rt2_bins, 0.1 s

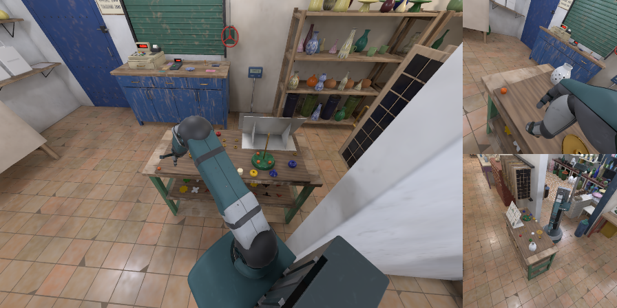R 718 26 134, 8 24 -97, 95 -33 -1, 21, tips 15 22 125, 16 72 125, 6 43 74. Base. Head -37 46. Camera 4 125 854, 56 -42 -72, -60 -80 0

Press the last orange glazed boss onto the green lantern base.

0 141 139 121 128 127 132 201 128 128 128 128 128 128 128 128 128 128 128 128 128 128
